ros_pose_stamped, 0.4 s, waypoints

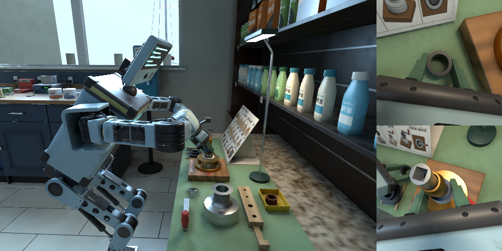R 547 -4 143, 55 34 -76, 50 -86 -2, 43. L 579 168 19, 57 -31 -76, -48 -88 0, 44. Base. Camera 480 -1055 559, -3 96 -28, 100 4 1
right_pose: {position: {x: 0.5467, y: -0.0036, z: 0.1427}, orientation: {x: -0.907, y: -0.241, z: -0.330, w: 0.100}}
right_gripper: {position: 0.0433}
left_pose: {position: {x: 0.5795, y: 0.1677, z: 0.0194}, orientation: {x: 0.910, y: -0.233, z: 0.333, w: 0.083}}
left_gripper: {position: 0.0444}
base: {forward: 0.0000, left: 0.0000, turn_left: 0.000}

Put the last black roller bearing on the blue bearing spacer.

right_pose: {position: {x: 0.5468, y: -0.0035, z: 0.1348}, orientation: {x: -0.907, y: -0.241, z: -0.330, w: 0.100}}
right_gripper: {position: 0.0335}
left_pose: {position: {x: 0.5794, y: 0.1677, z: 0.0185}, orientation: {x: 0.910, y: -0.233, z: 0.332, w: 0.083}}
left_gripper: {position: 0.0347}
